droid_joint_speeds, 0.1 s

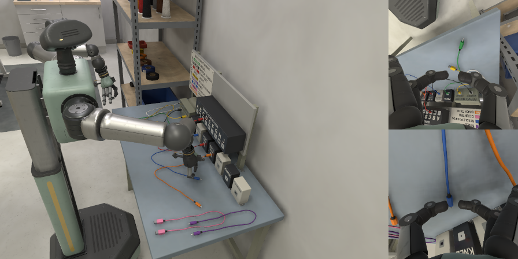R joints 94 38 -119 103 -62 -18 103, 550 -229 29, 24 -9 -97, 63 78 9, 16, tips 0 -18 129, 23 103 129, 0 16 130, -23 101 131. L joints 92 125 -94 136 -69 9 -18, 269 444 149, 28 -27 -92, 52 85 -9, 16, tips 0 18 129, 23 -101 131, 0 -16 130, -23 -103 129. Torso joints 740. Base. Camera 99 -1102 1020, 36 73 -59, 92 -39 8

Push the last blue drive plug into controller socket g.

[-0.05, 0.21, 0.02, 0.13, 0.25, -0.12, -0.11, 0.87, 0.000, 0.000, 0.000, 0.000, 0.000, 0.000, 0.000, 0.000, 0.000, 0.000, 0.000, 0.000, 0.00, 0.01, 0.01, 0.01, 0.00, 0.00, 0.00, 0.88, 0.000, 0.000, 0.000, 0.000, 0.000, 0.000, 0.000, 0.000, 0.000, 0.000, 0.000, 0.000, 0.000, 0.000, 0.000, 0.00]
